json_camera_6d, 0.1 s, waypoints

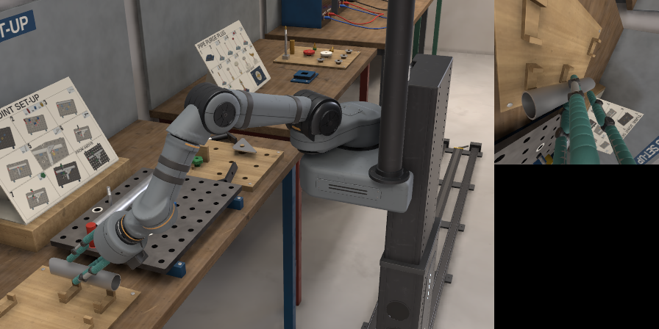R -379 236 1426, -66 48 58, -67 -2 -74, 46. Base. Camera 917, -4 -89 -45
{"arm": {"position": [-0.379, 0.236, 1.426], "rotation": [0.348, 0.875, -0.336, -0.669, -0.019, -0.743], "gripper": 0.046}, "base": [0.000, 0.000, 0.000]}

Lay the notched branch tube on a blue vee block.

{"arm": {"position": [-0.385, 0.219, 1.435], "rotation": [0.348, 0.874, -0.340, -0.670, -0.021, -0.742], "gripper": 0.035}, "base": [0.000, 0.000, 0.000]}
